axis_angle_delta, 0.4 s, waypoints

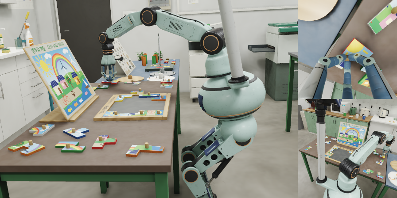R 579 -286 35, 1 -1 -100, -7 100 -1, 6, tips 0 -11 146, 10 6 146, -9 5 147. Base. Camera 142 1630 402, 10 -96 -26, -99 -9 -6

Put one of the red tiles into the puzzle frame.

position: -0.7 2.1 3.7; rotation: -0.01 -0.01 -1.00 6.4; gripper: 0.3; thumb: 0.0 1.6 -0.8; index: -2.0 -1.1 -1.3; middle: 2.0 -1.2 -1.4
base: 0.0 0.0 0.0
